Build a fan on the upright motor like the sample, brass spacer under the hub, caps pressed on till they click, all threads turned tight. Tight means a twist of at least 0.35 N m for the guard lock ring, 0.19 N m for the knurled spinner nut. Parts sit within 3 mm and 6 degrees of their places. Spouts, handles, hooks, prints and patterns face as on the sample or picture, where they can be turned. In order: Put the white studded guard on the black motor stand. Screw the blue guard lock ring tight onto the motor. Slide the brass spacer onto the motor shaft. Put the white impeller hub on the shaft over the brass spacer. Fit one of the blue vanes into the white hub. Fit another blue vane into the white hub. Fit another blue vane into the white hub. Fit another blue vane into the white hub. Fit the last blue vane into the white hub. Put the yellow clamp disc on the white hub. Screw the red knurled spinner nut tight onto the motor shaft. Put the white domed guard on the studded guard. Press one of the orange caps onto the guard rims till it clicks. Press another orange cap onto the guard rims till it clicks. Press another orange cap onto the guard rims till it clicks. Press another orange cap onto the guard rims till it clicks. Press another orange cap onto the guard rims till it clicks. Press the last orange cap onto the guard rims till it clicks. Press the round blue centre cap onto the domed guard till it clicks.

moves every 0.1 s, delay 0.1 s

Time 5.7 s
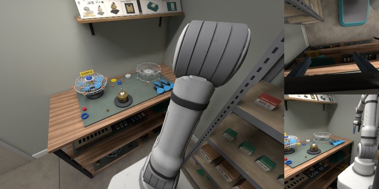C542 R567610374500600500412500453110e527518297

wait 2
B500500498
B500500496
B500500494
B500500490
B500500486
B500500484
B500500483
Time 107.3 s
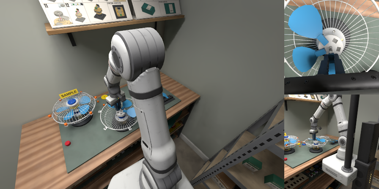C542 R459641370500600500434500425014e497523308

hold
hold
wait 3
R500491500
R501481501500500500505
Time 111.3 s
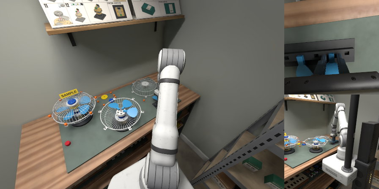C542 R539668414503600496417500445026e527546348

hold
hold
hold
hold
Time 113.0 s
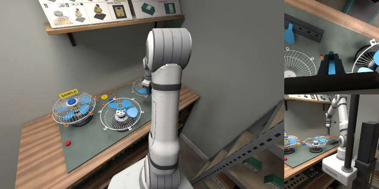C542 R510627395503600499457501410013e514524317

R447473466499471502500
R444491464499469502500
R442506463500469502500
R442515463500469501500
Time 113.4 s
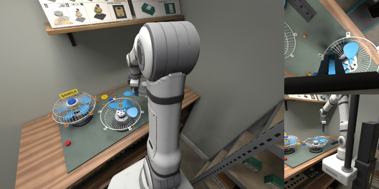C542 R488619381502600500499500400013e510519301

R443518464499469501500
R447520466499471502500
R455520471499475502500
R471520481499484501500
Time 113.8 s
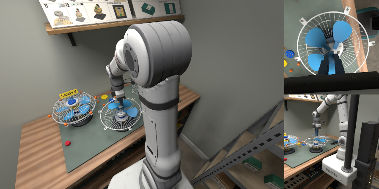C542 R464626366501600500541500409013e505519297

R486519491499493501500
R495512498500498501500
R499505500
hold
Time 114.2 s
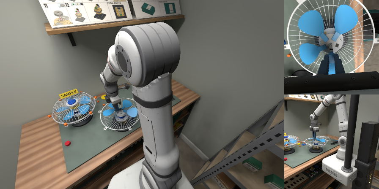C542 R459632362500600500551500414013e501520299

hold
R500507500500501500500
R500513500500502500500
R499515500
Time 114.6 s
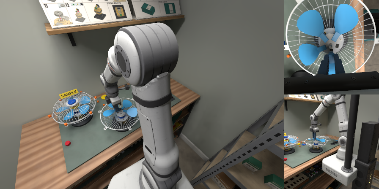C542 R459634362500600500550500413013e501520300

R500514500
R500512500
R500510500
R500506500
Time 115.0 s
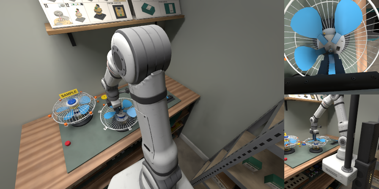C542 R458640362500600500549500413013e499521303

hold
hold
hold
R500500500500500500510
R500500500500500500508
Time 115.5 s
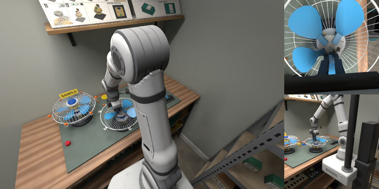C542 R458641362500600500549500413013e498521304

hold
hold
hold
hold
R500491500
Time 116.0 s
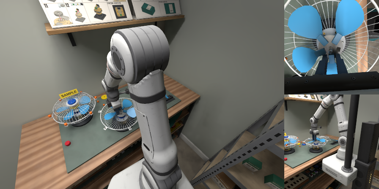C542 R458641362500600500549500413021e498521304

R502481501500501500505
R511472507500505500500
R522468514500510500500
R535469524500516499500
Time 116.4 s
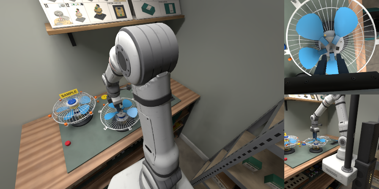C542 R462632364500600500545500410026e501520300

R546472530500520499500
R551477534500522499500
R553482536500524499500
R555490536500524498500
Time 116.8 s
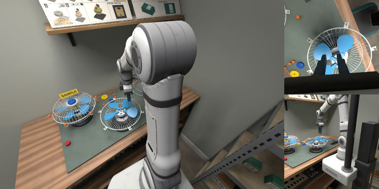C542 R481621377500600500516500401026e508519299

R556496537500524498500
R556499537500525499500
R556500537500525499500
R556501537500525498500
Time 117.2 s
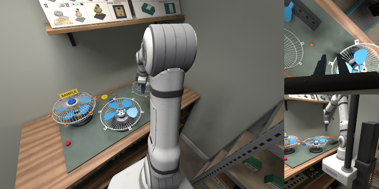C542 R505619392501600499480499402026e512521307

R555503537500524498500
R554509537500524498500
R553518535500523499500
R548530532500521499500
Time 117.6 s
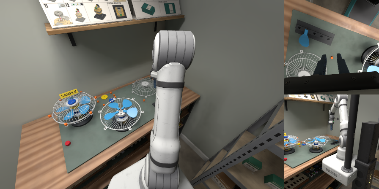C542 R528621408502600497447499415026e519526321

R543540529500519499500
R539547527500518499500
R537549525500517499500
R532547521500514499500
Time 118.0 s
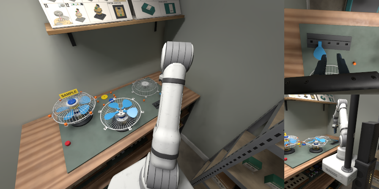C542 R547638420502600496425499434026e528537338

R525542517501511499500
R514533510501506499500
R505524503
R501513500
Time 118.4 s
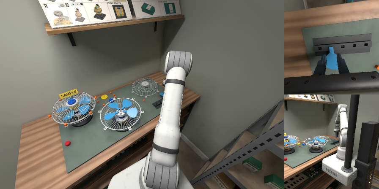C542 R556654425502600496417499444026e534549349

R500504500500500500500
hold
hold
R499508499
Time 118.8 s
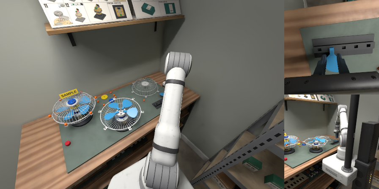C542 R556656426502600496417499444026e535551350

R499516499500501499500
R500521499
R500521499
R501517499
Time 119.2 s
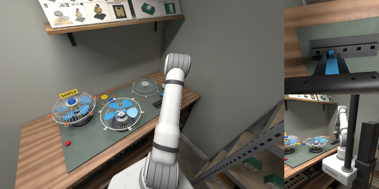C542 R556663425503600495416500445026e535553352

R501512499
R500506500
hold
hold
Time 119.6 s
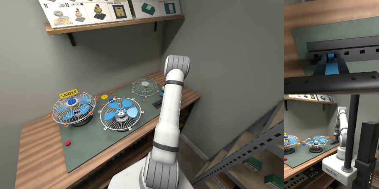C542 R556668425503600495416500445026e535555354

R500499500501500500474
hold
hold
hold
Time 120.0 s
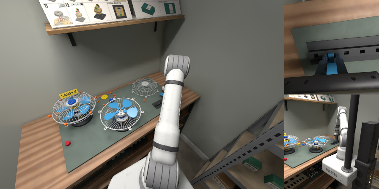C542 R556667425503600496416501445017e535555354

hold
hold
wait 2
R500491500
R498481499500499500500
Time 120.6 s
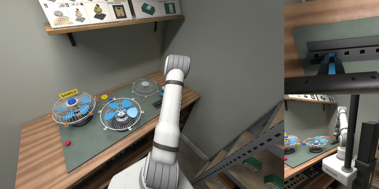C542 R556667425503600496416501445013e535555353

R490471493500492500500
R480466485500483501500
R469465476500473501500
R460467469500465500500
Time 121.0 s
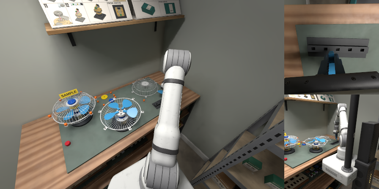C542 R550655421503600497427500431013e532547347

R455468467500461500500
R455469467500460501500
R456470467499460501500
R455470467499461501500
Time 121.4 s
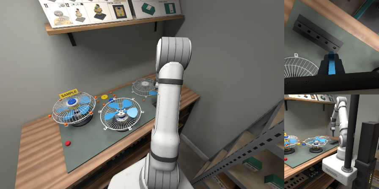C542 R531641407504600500476501403013e522533332

R454471467499461501500
R455473467499460501500
R455480467499460501500
R455488467499461501500
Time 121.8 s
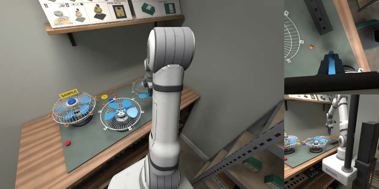C542 R512629393503600501535500406013e515523314

R455495467499461502500
R455498467499460502500
R455500467499460501500
R454500467499461501500
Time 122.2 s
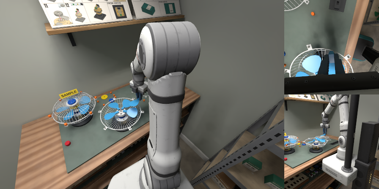C542 R492627379501600502581500441013e511519302

R454500468499461501500
R456500468499461501500
R459502471499464500500
R465505475499470500500
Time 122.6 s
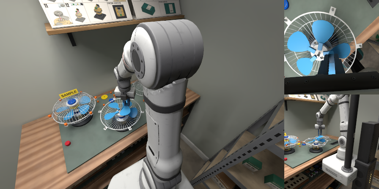C542 R474627365500600501600500495013e508518294

R478511485499481501500
R490514493499492501500
R497511499
R499504500500500500500
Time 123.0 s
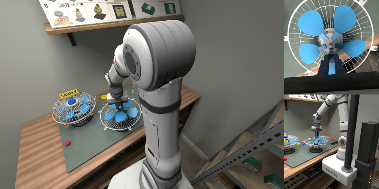C542 R465632359500600500598500519013e505518294

hold
hold
R500506500500499500500
R500513500
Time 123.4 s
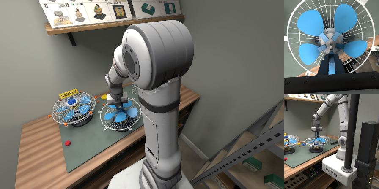C542 R465632359500600500598500519013e505518295

R500516500
R500514500
R500512499
R500510500
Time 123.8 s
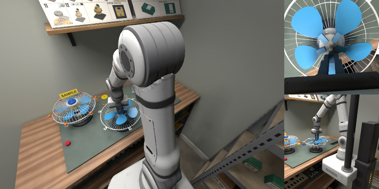C542 R465638359500600500598500520013e503519298

R500508501
hold
hold
R500500500500500500510
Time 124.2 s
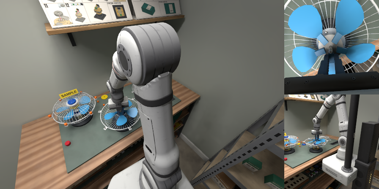C542 R465641359500600500598500520013e502520300

R500500500500500500508
hold
hold
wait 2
R500491500
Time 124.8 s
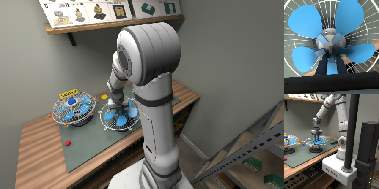C542 R465641359500600500598500520021e502520300

R499482503500501500540
R495477516500504500540
R489479534500507500540
R483487552500510500540
